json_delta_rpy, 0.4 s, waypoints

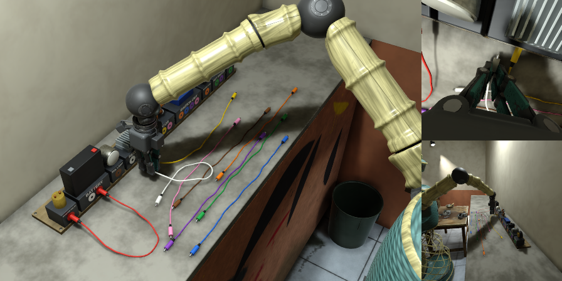R 822 -191 1069, 1 0 -100, -18 -98 0, 10. Base. Camera 290 648 2053, 28 -68 -67, -92 -38 0

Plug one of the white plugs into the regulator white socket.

{"arm": {"position": {"x": 0.2, "y": 0.3, "z": 0.0}, "grip": 0.00}}
